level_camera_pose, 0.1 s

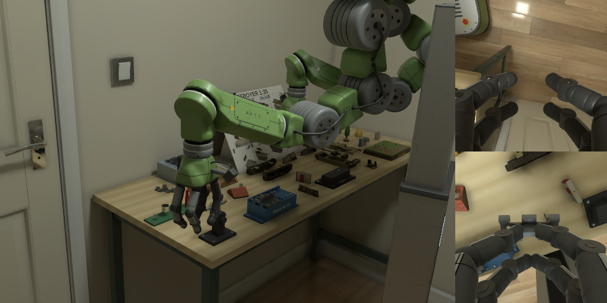R 232 474 1517, 0 100 0, 90 0 43, 6, tips 18 -13 146, 18 10 146, -18 5 145, -18 -5 145. L -49 466 900, 0 100 0, -55 0 -83, 29, tips 18 22 146, 18 -23 147, -18 -22 146, -18 22 146. Base. Camera 658, 1 33 95, 100 -3 0
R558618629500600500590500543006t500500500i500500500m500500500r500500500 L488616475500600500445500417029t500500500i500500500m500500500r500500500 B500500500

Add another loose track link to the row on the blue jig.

R557619630500600500590500543000t500516492i500477488m500479488r500521488 L487617476500600500445500417029t500499500m500501500r500499500 B545490499
